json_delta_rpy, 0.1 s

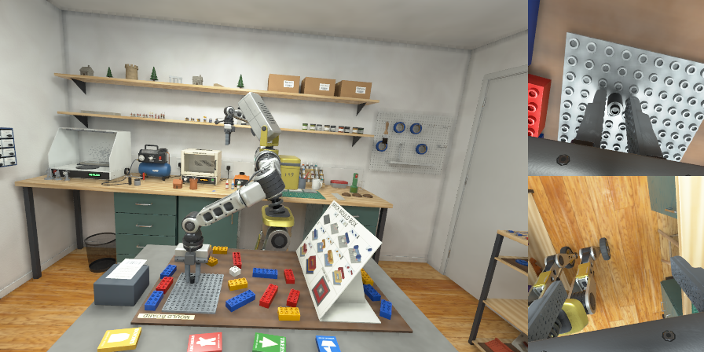R 297 -358 1283, 0 0 -100, 0 -100 0, 110. L 313 512 852, -1 0 -100, -100 2 1, 21. Base. Camera 135 1286 1379, -6 -98 -18, -100 5 7

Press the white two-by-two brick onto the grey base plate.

{"left": {"grip": 0.27}}
